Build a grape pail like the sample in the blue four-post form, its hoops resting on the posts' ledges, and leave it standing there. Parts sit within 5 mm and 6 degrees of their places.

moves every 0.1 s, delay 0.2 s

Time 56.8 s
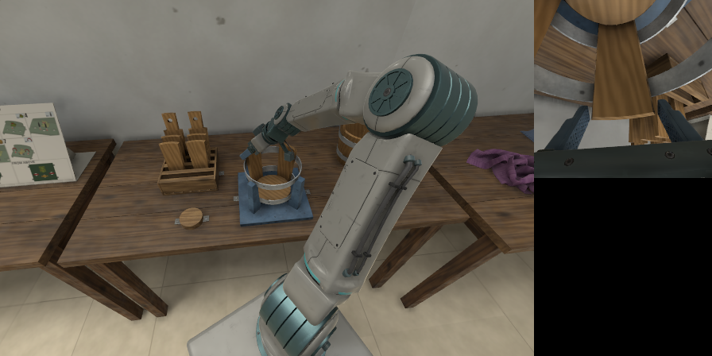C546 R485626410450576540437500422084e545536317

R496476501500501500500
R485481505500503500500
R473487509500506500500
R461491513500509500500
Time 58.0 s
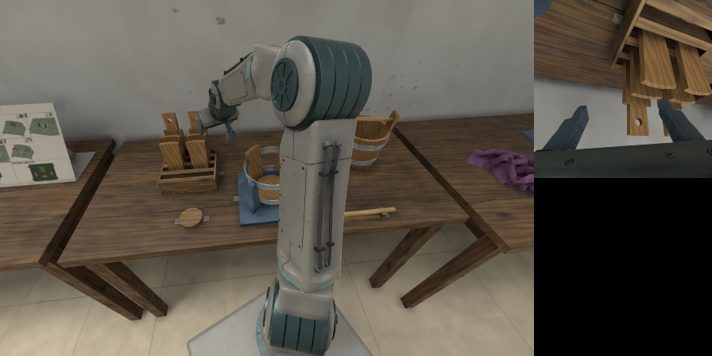C546 R452609422468577555413500450087e511530319

R469500511500519499500
R472509513500517500500
R477519514500514500500
R486523512500509500500
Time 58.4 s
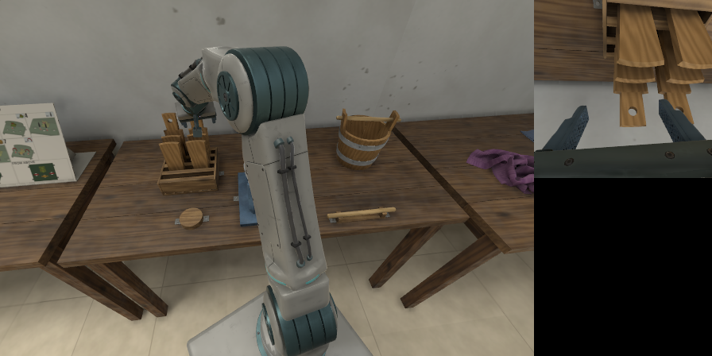C545 R438608427484578561403501474087e494533322

R493520508500504500500
R499512504
hold
hold
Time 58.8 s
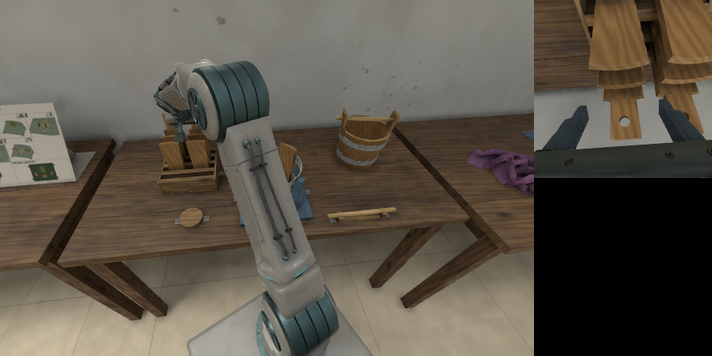C546 R431615432493578562401501488087e484539327

hold
R500508502
R499517505
R499522507
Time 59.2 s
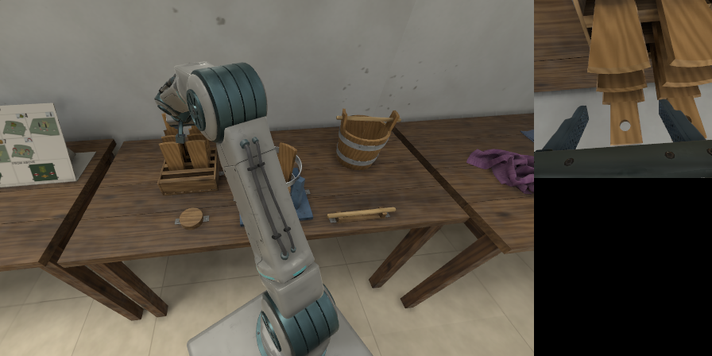C546 R431616432493578562401501488087e484540328

R499523507501500500500
R500520506
R500517504
R500510503
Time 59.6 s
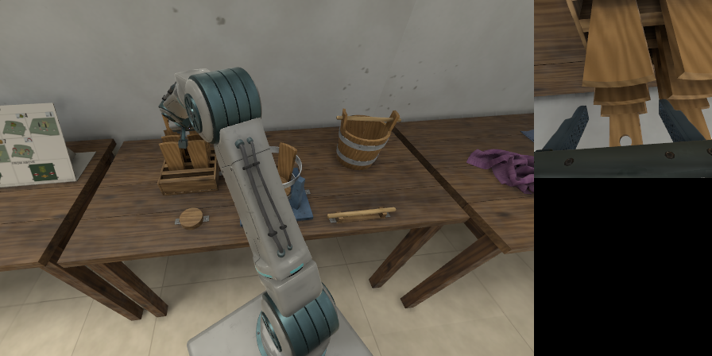C546 R431624435493578563401501488087e481543331

hold
hold
R500501499500500500489
hold
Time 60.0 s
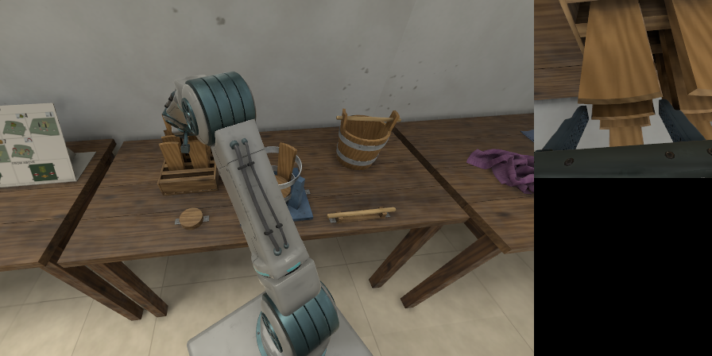C546 R431628436493577563401501488087e479545332

R500501500
hold
R500501500500500500484
hold
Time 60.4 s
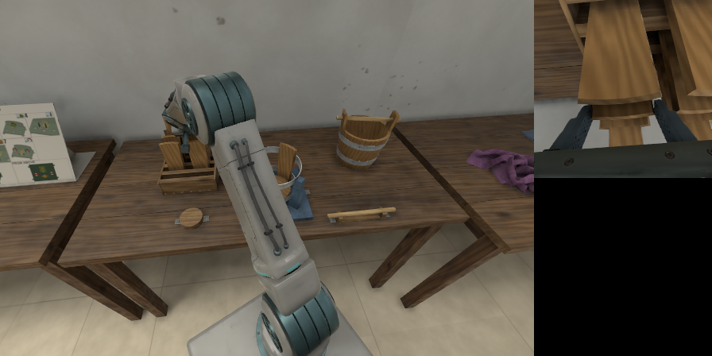C546 R431628436493577563401501488076e479545332

hold
hold
R500489501
R500477501
R500464502
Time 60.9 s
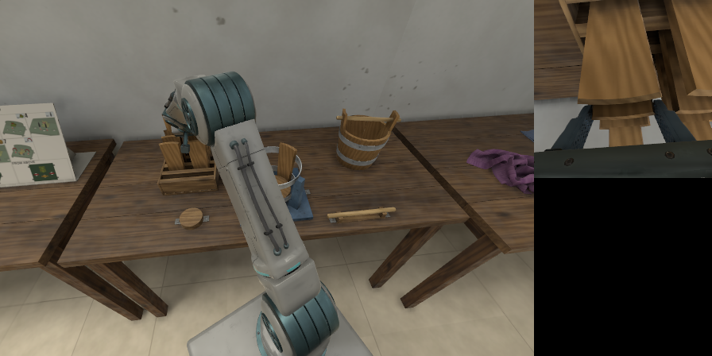C546 R431628436493577563401501488074e479545332

R500458502
R501454503500501500500
R503453502
R506451503500501500500
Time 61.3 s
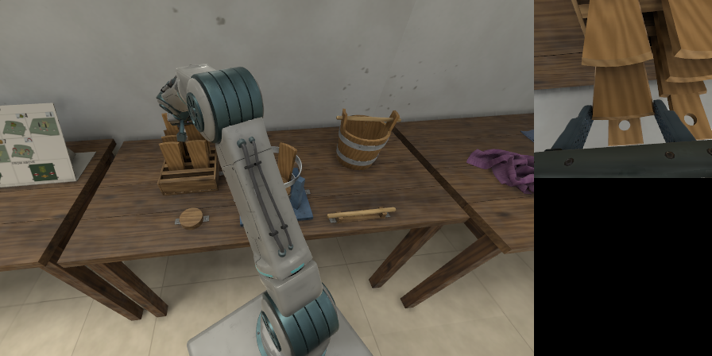C546 R431615436493577563401501488074e483542330

R508449503500502500500e511495497
R510448503500503500500
R512451502500504500500
R519461497501510500500
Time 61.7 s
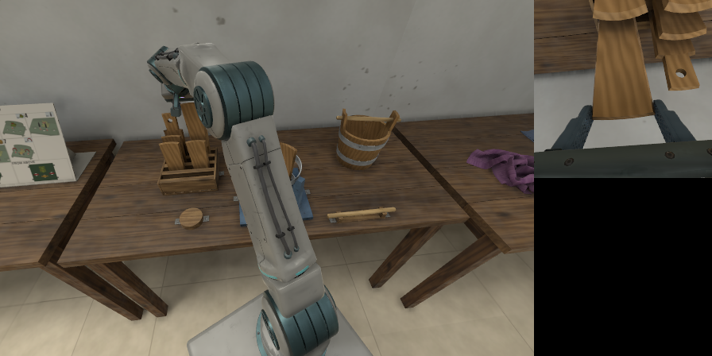C546 R433594437494578563400501490074e487539328

R527473491501516500500
R536486483500524500500
R543497477500529500500
R546502475500532500500
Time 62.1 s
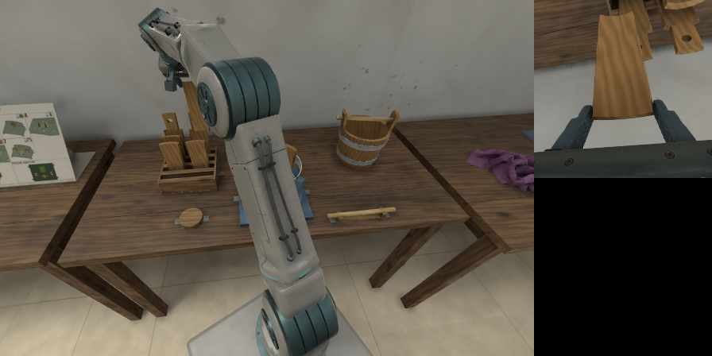C546 R441577436503577563400501504074e488537325

R546503474500532500500
R546503473500532499500
R546504472499532499500
R545503472499532500500
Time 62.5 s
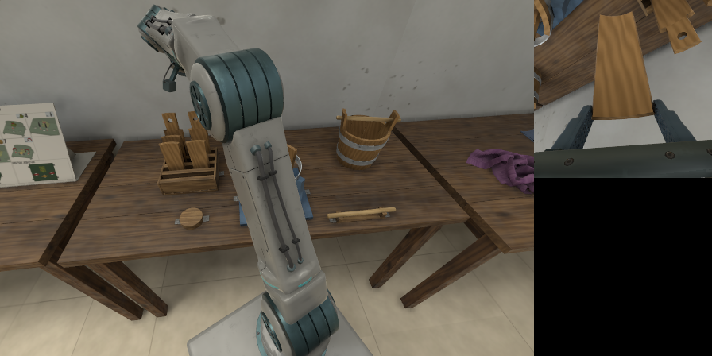C545 R459576426529577557411500546074e489533318

R544504472500533500500
R544504471500533500500
R543504470499532500500
R543504470499532500500
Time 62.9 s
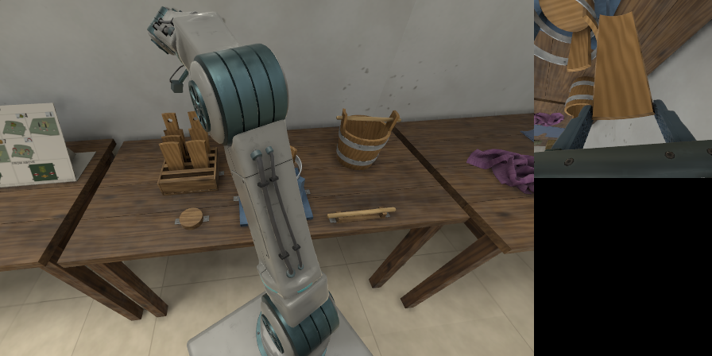C546 R477577414551577538441500580074e490531314

R543505470500532499500
R541505470500533499500
R541505470499532500500
R540505469499532500500
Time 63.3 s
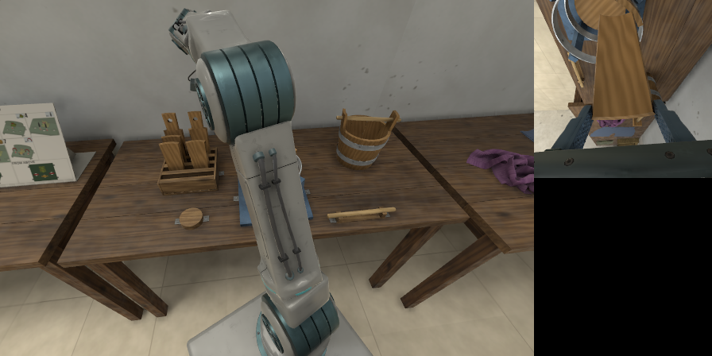C546 R495578402563577511483500598074e492530313

R539505469500532500500
R537504470500532500500
R535504472500530500500
R528504478500524500500
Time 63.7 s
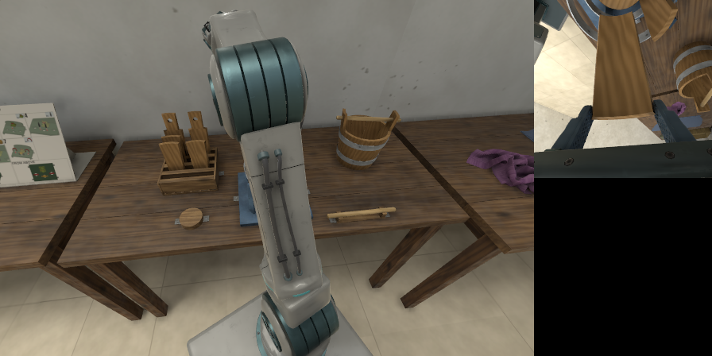C546 R511579389561577482528500596074e496529313

R520503484500517500500
R510502491499509500500
hold
R500501500500500500500
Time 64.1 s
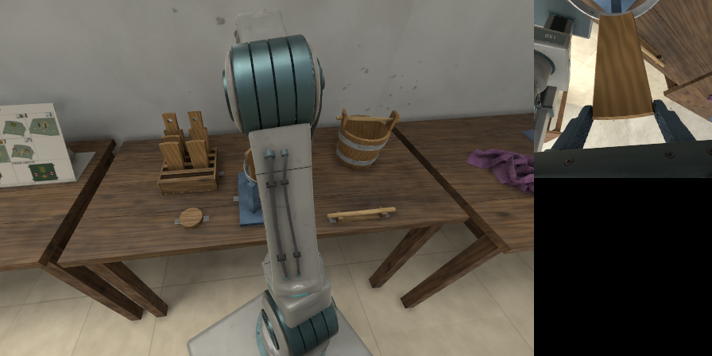C546 R523581379551577462560500580074e500528313

hold
R500503500
R499513501
R498526501e501501504
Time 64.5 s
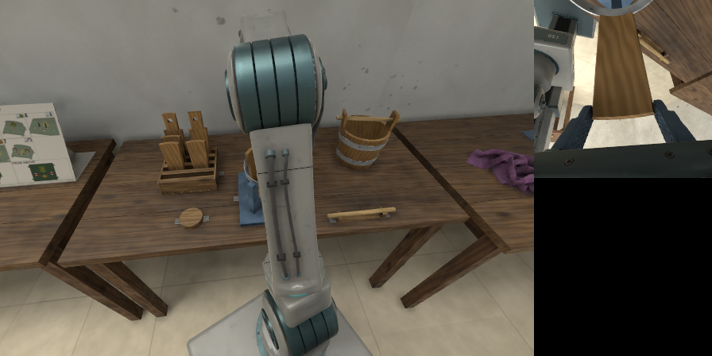C546 R524581378550577460562500578074e500528313

R498538501500500499500e500502506
R499544501
R498547501
R498546501
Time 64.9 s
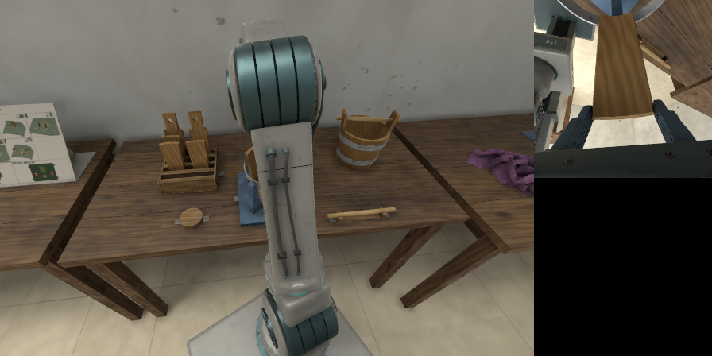C546 R524590378550577460562500578074e500529315

R498542501500500499500
R499536501
R499531501
R499527500
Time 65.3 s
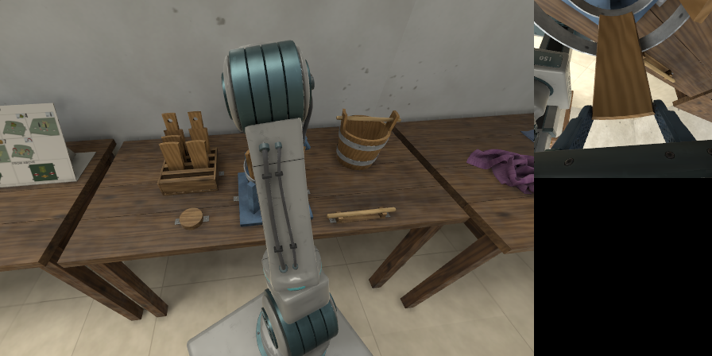C546 R523609379551576460562499578074e497532320

R499523500
R499519501
R499516501
R499514500500500501500
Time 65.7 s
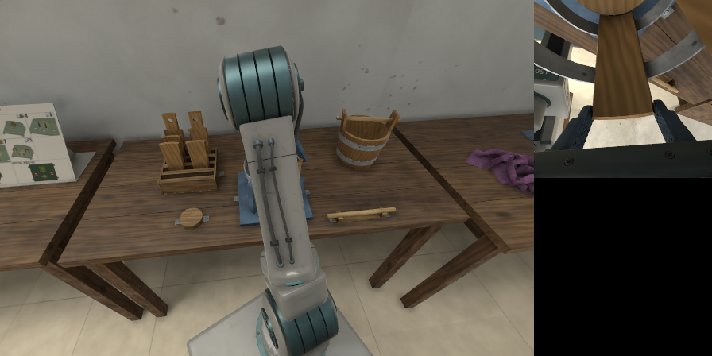C546 R523620379551576460562499578074e495534324

R500509500
R500504500
hold
hold
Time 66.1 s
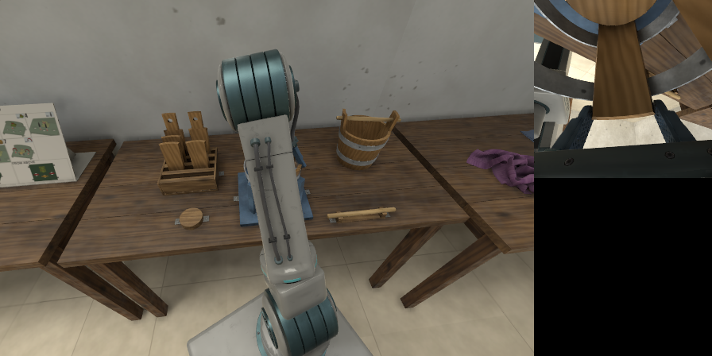C546 R523626379551576460562500578074e495536327

R500501500500500500510
hold
hold
hold
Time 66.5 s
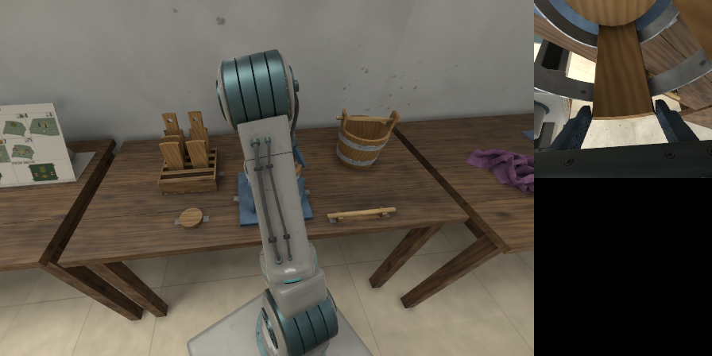C546 R523626379551576460562499578084e494536327

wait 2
R500490500
R500478500
R499473500500499500500
R496476502500497501500
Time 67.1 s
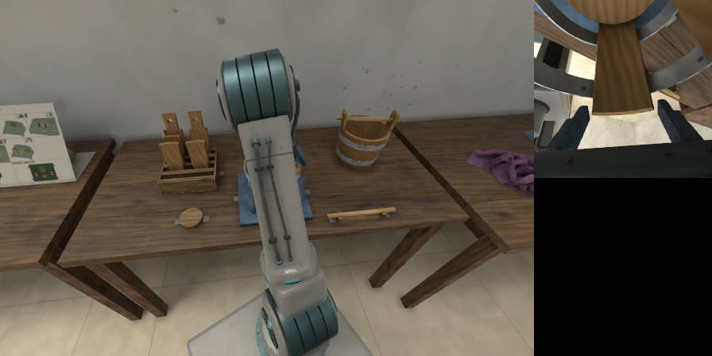C546 R523623379551576460562499578084e495536326

R484483508500490502500
R471490512500482504500
R459495517500475505500
R453497520501471506500
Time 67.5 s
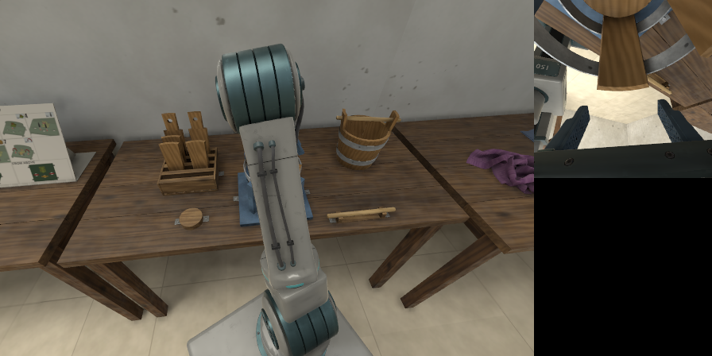C546 R518614381553578465554501584084e495533322

R450499522501469507500
R448499522500469507500
R448498522500469507500
R448499522501469506500
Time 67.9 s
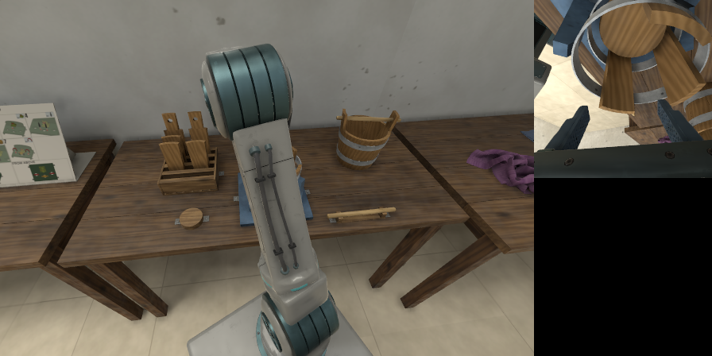C545 R499612390555583489515503599084e492532318

R448498522502469505500e495502500
R447498522502469504500
R447498522502469503500
R446498521502469502503
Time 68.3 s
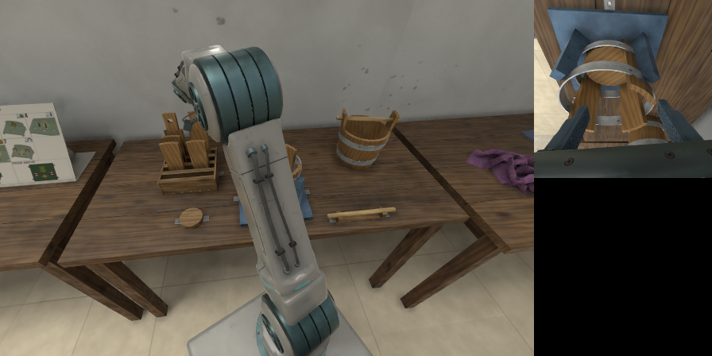C545 R477611400548587513470502595084e488532317

R446498521503469501500
R446498522504469501500
R446497521504468500500
R447497521505469498500
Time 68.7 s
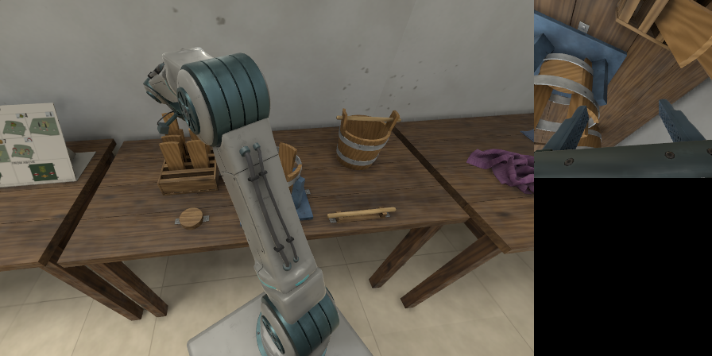C546 R454610409535587535432499573087e484535319

R446497521506469498500
R445497521506469498500
R446497520506469497500
R448500520506470497500
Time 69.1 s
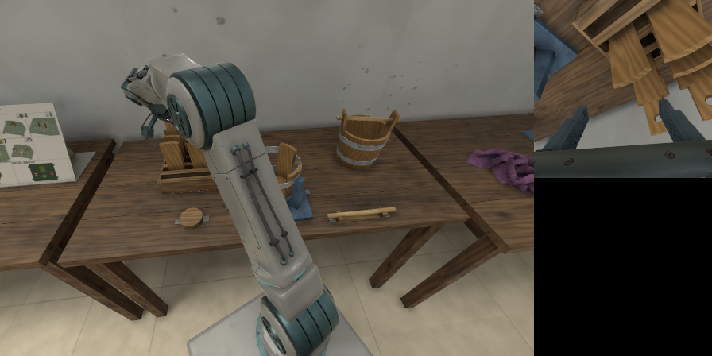C546 R431608418517583553407497535087e479538322

R455509520506474498500
R466519519504480499500
R480524514502488500500
R491522510501495500500
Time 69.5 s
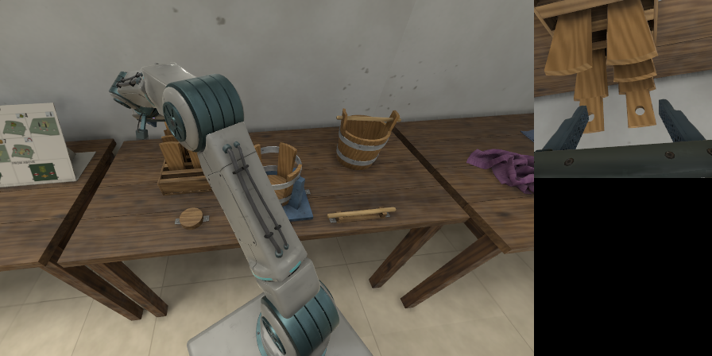C545 R411609426498579562400500496087e474544328

R498513505
R500505502
hold
hold
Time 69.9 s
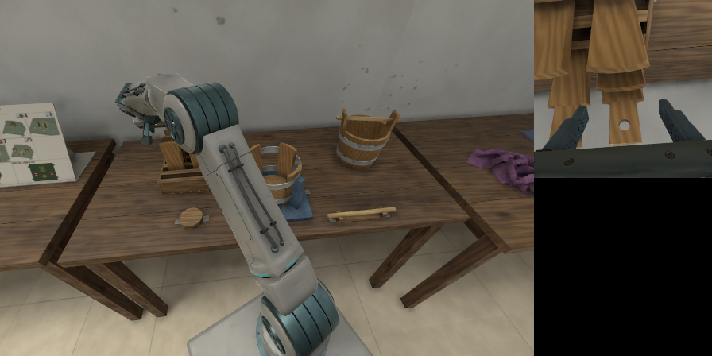C546 R407616429493578562401501489087e472548332

R500509503e501503505
R500517505
R501523507
R500523507
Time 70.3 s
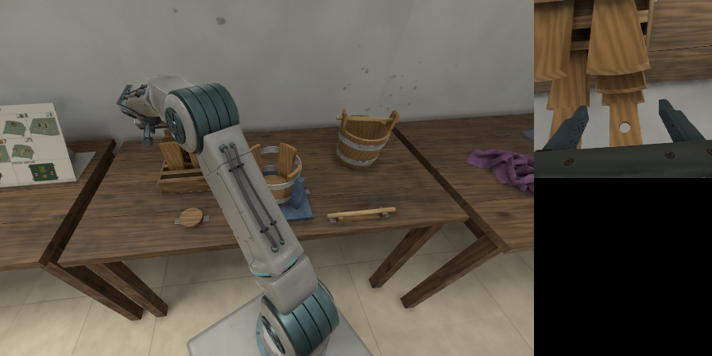C545 R407618430493578562401501489087e472549333

R500521506
R500517505
R500510503501500500500
hold
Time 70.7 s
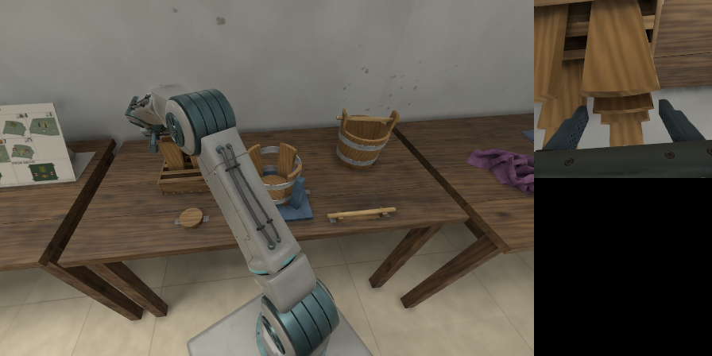C546 R407627433493578562401501489087e470553336

hold
hold
R500501500500500500489
hold
hold
